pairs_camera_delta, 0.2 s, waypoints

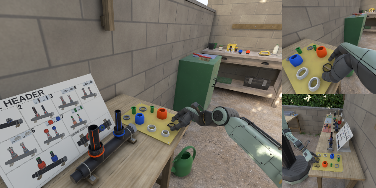R 168 152 740, -68 58 46, 24 -41 88, 33, tips 20 20 149, 20 93 150, 8 52 90, -13 48 79. Base. Camera 475, 2 -90 -43

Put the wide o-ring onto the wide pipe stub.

position x=-3 y=+5 z=+2 rotation rx=+0.0 ry=+0.0 rz=+0.1 grip=-3 thumb thumb_x=+0 thumb_y=+3 thumb_z=+0 index index_x=+0 index_y=-4 index_z=+0 middle middle_x=+0 middle_y=+0 middle_z=+0 ring ring_x=+0 ring_y=+0 ring_z=+0 | base forward=+0 left=+0 turn_left=+0.0
